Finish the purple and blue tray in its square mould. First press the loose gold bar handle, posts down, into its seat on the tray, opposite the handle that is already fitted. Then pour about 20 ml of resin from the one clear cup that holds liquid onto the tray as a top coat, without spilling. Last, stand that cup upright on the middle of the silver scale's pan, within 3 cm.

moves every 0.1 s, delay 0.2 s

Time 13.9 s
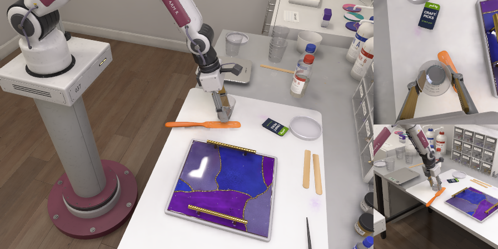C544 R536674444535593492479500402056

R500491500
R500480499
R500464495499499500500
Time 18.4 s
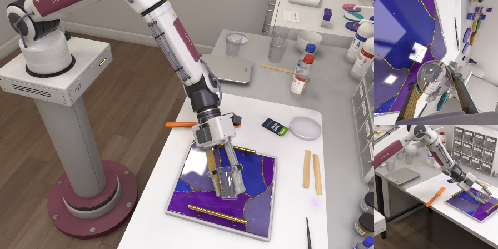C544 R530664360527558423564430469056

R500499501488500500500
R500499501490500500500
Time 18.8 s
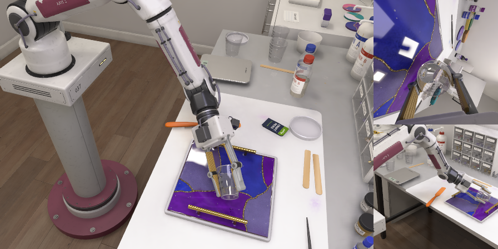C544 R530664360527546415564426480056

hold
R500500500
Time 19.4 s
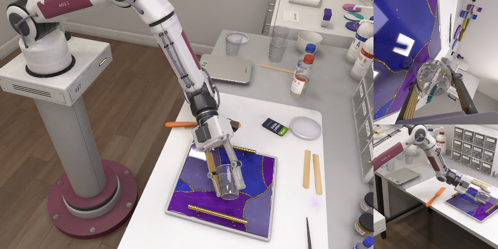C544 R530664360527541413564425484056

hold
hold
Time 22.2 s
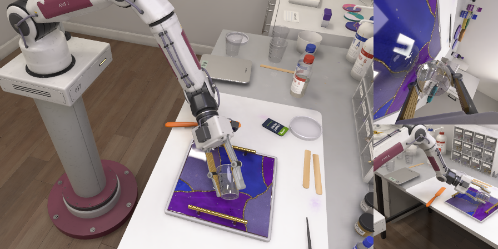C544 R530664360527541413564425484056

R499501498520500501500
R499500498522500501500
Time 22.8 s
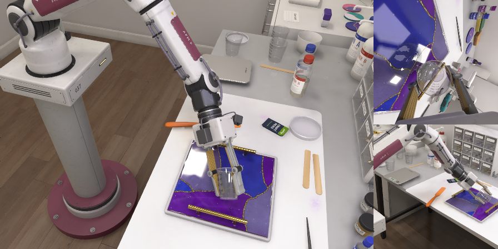C544 R530665360525566429564434461056

R500500500514500500500
R500500500511499499500
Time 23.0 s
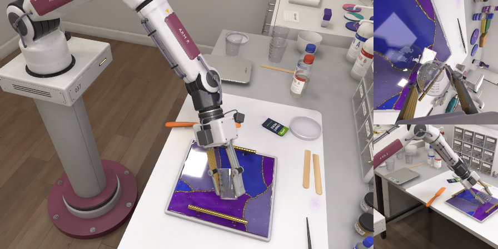C544 R530665360525574437564439454056

R501500500507499499500
R500500500
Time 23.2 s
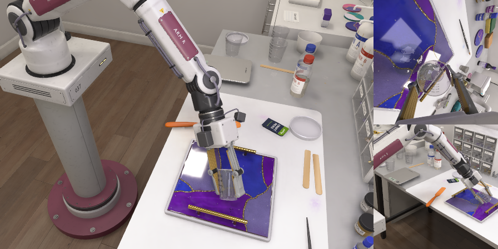C544 R530665360526577442564441450056

hold
hold
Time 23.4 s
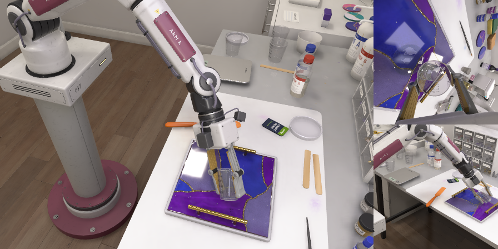C544 R530665359527579445564443448056

hold
hold
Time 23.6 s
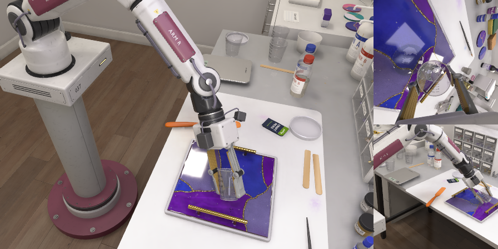C544 R530665359527580446564443448056

R501497510501501499500
R502494520503503498500
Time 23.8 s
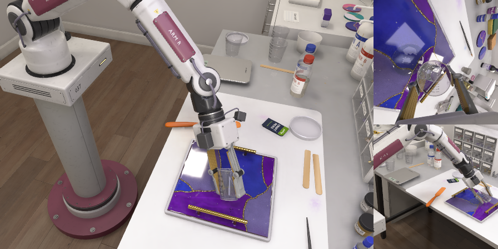C544 R530665359527579446564443448056

R504489537506505496500
R504487549509507495500
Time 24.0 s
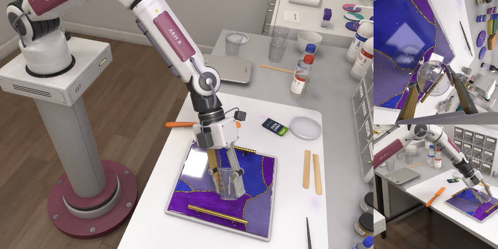C544 R530664361527580446563443448056

R505486560511508494500
R506488566512509494500
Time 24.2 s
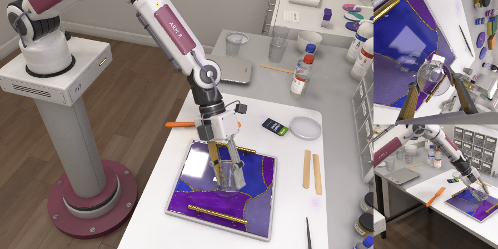C544 R531662367527581448560443444056

R506493569513510494500
R506497571514510495500
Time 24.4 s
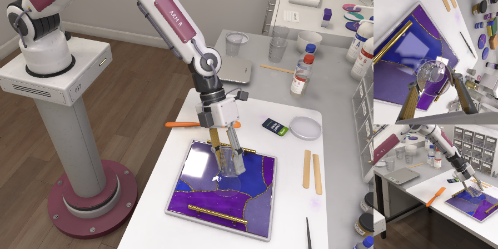C544 R532660377528583451555444437056

R506500571514509496500
R506501571514508496500
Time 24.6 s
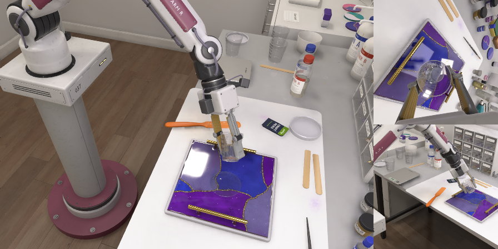C544 R534658389529585456549447430056

R507501571513508496500
R506501571513508497500
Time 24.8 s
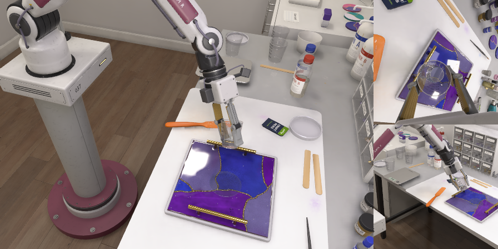C544 R535658404529588462542453423056

R507501571513507497500
R506500570513507497500
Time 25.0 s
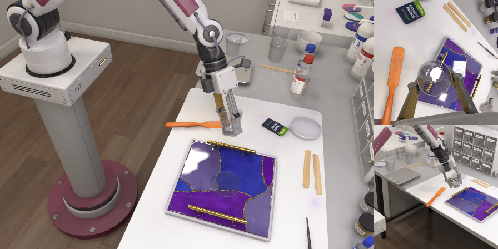C544 R537659416529590467537458417056

R506501570513506497500
R506500570512506498500
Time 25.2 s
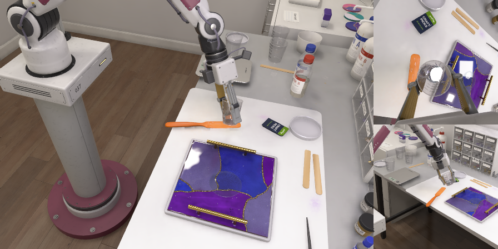C544 R538658425530591471534462414056

R507500570512505498500
R507500570512505499500
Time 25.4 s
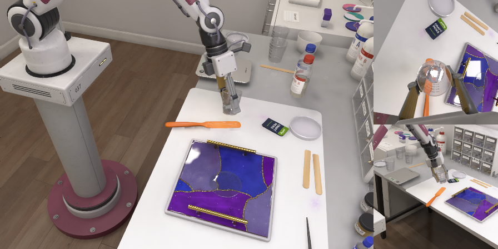C544 R539659440531593478529469410056

R507500570512505499500
R507500570511504499500
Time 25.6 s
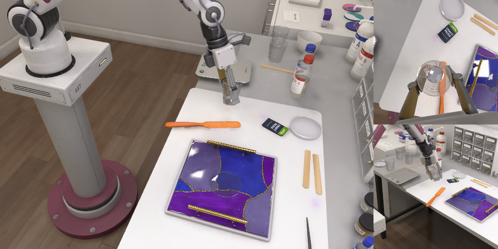C544 R540658449531593481527473407056

R507500571510503499500
R506500570510503498500
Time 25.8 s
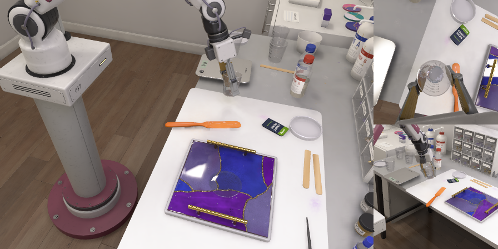C544 R542659461531594487523479405056

R506500570510502499500
R506500570510501499500
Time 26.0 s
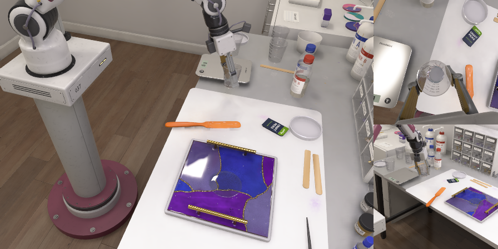C544 R543658473531595491522484404056

R507501570509500499500
R507502569508499499500
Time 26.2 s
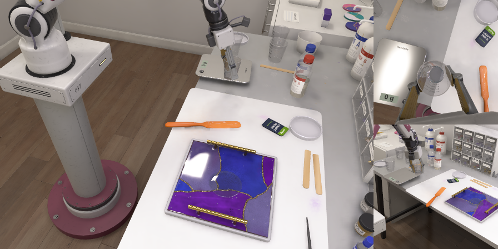C544 R545658488532595497520491402056

R506509562507499498500
R505517552506498499500
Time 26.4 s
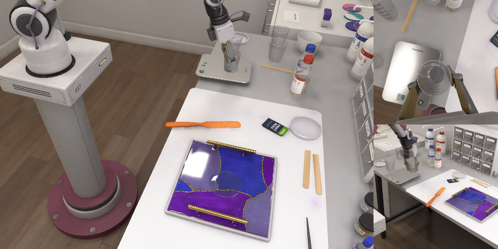C544 R546659497533595501520494402056

R503524533
R502525516
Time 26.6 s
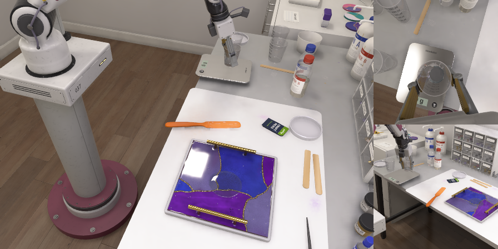C544 R547660508533594504520497402056

R500521504501500499500
R500516500
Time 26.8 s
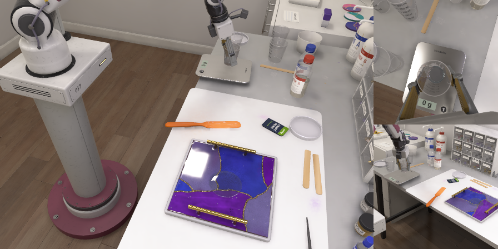C544 R548665514533594507521500402056

R500510499
hold
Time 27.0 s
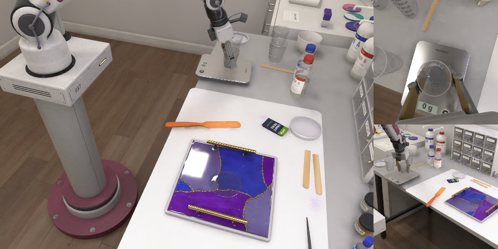C544 R548668514534594507521500402056

hold
R500500500
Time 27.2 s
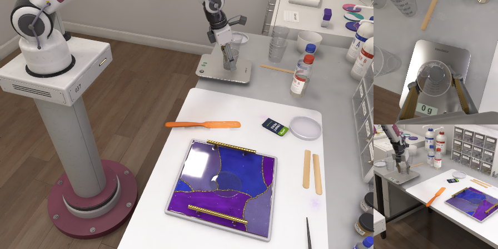C544 R548670514534594507521500402056

hold
hold
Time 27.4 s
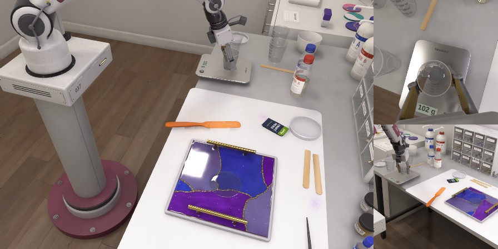C544 R548670514534594507521500402056

hold
hold
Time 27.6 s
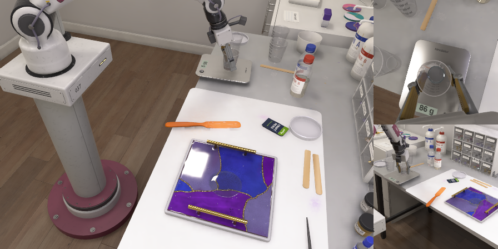C544 R548670514534594507521500402056

hold
hold
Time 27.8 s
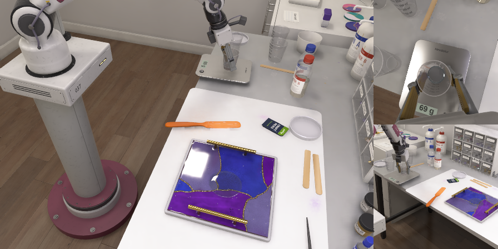C544 R548670514534594507521500402056

hold
R500500500500500500524
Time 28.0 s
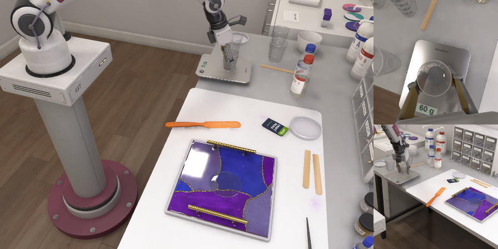C544 R548670514534594507521500402056

hold
hold
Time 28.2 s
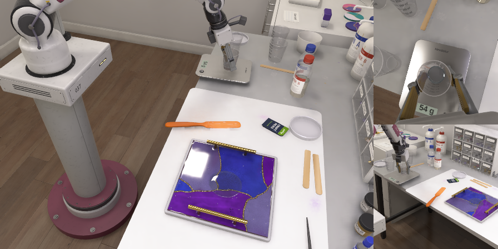C544 R548670514534594507521500402056

hold
hold
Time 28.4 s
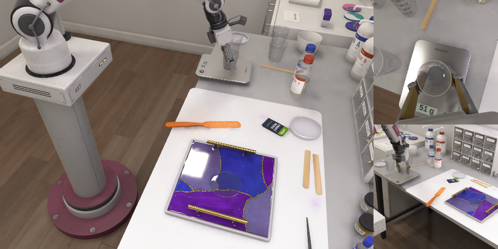C544 R548670514534594507521500402056

hold
hold
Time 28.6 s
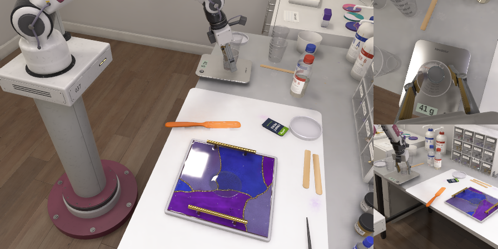C544 R548670514534594507521500402079

hold
R496491499
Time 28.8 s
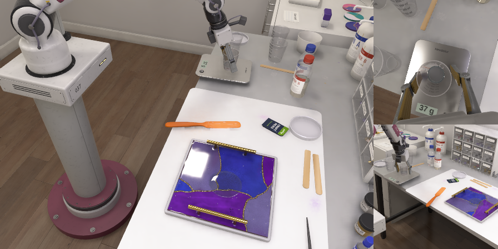C544 R548670514534594507521500402081

R493481498
R488464497
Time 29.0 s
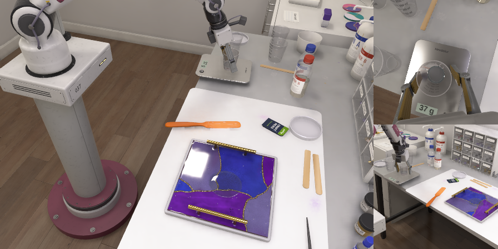C544 R548670514534594507521500402081

R485453496
R482445496
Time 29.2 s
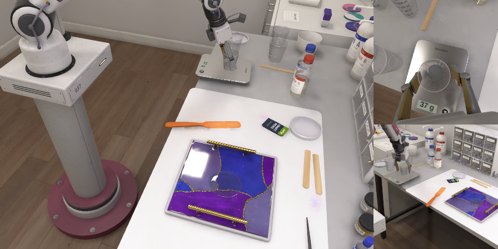C544 R546666513535594507521500402081

R483445496
R486454497
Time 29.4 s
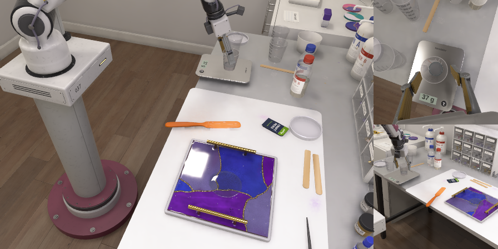C544 R543655512535593507521500402081

R490466498
R494482499
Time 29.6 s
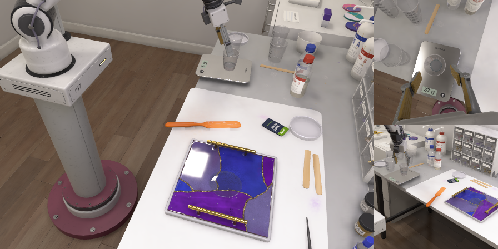C544 R540646512535593507521500402081

hold
hold
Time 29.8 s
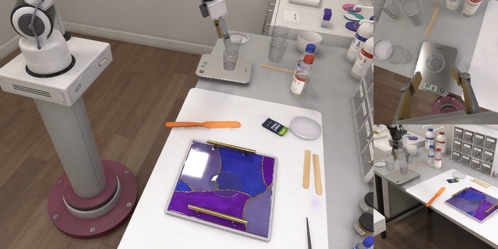C544 R539642512535594507521500402081

R500499500
hold
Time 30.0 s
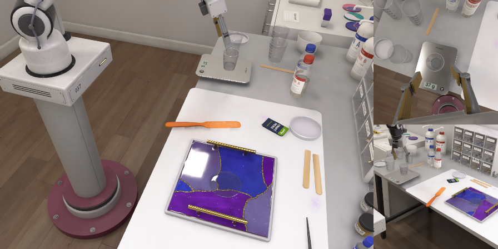C544 R539642512534594507521500402081

hold
hold
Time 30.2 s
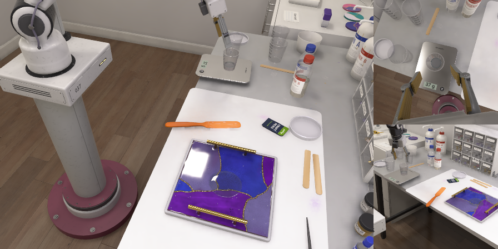C544 R539641512534594507521500402081

hold
hold
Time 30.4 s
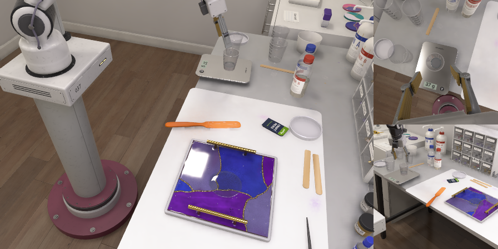C544 R539641512534594507521500402081

hold
hold
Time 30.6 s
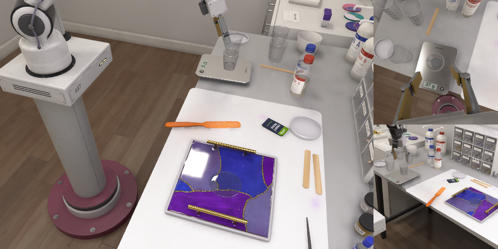C544 R539641512534594507521500402081

hold
hold
